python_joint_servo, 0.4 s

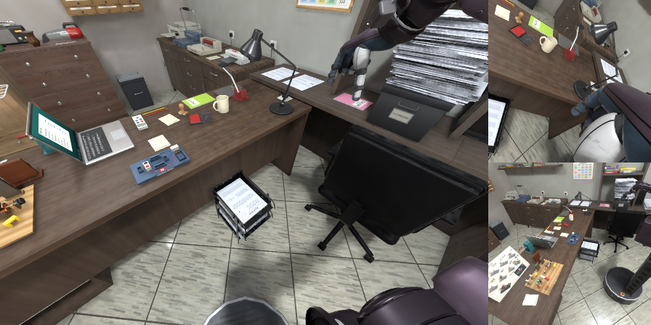R joints 160 64 -133 101 102 -76 30, 459 -314 459, 0 0 -100, 100 0 0, 58, tips 13 -9 104, 13 86 105, 5 37 63, -9 34 57, -18 33 52. Torso joints 663. Base. Head -13 46. Camera 129 -21 615, 68 -15 -72, -22 -98 0
arm.servo_j([2.800, 1.111, -2.317, 1.764, 1.780, -1.322, 0.532])
arm.gripper.move(0.058)
arm.move_thumb(0.013, -0.009, 0.104)
arm.move_index(0.013, 0.086, 0.105)
arm.move_middle(0.005, 0.037, 0.063)
arm.move_ring(-0.009, 0.034, 0.057)
arm.move_little(-0.018, 0.033, 0.052)
torso.move(0.663)
base.move(0.000, 0.000, 0.000)
head.move(-0.219, 0.799)

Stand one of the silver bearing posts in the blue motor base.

arm.servo_j([2.638, 1.079, -2.208, 1.917, 1.677, -1.258, 0.749])
arm.gripper.move(0.035)
arm.move_thumb(0.013, 0.006, 0.105)
arm.move_index(0.013, 0.075, 0.106)
arm.move_middle(0.005, 0.037, 0.062)
arm.move_ring(-0.009, 0.034, 0.056)
arm.move_little(-0.018, 0.033, 0.050)
